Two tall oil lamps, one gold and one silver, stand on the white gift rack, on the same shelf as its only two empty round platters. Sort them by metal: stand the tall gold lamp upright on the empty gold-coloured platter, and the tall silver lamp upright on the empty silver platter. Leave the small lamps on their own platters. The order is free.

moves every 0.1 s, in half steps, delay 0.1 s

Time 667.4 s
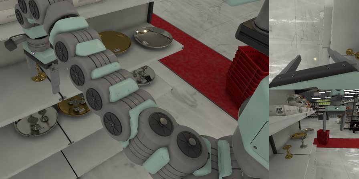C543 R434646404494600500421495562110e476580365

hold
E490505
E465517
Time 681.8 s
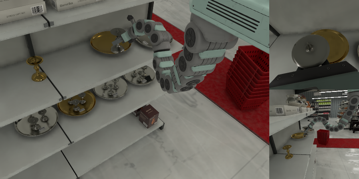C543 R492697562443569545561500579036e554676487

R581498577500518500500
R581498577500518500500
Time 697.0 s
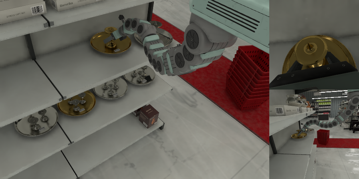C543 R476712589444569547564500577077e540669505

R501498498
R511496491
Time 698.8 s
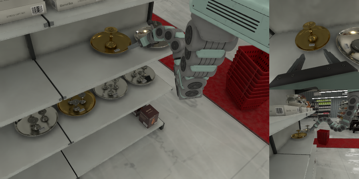C543 R516698556443566548564500577077e577680479

hold
hold
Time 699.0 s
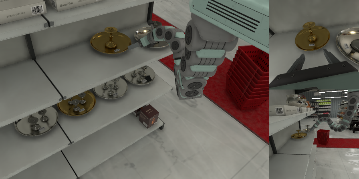C543 R516699556443566548564500576077e577681479

hold
hold
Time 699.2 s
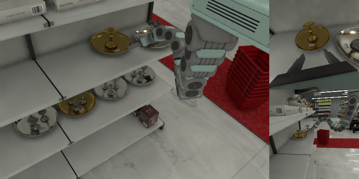C543 R516699556443566548564500576077e577680479

hold
hold
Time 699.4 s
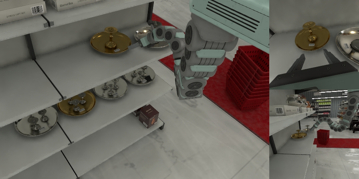C543 R516699556443566548564500577077e577680479

hold
hold
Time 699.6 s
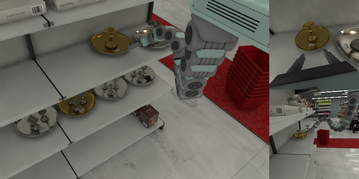C543 R516699556443566548564500577077e577680479

done
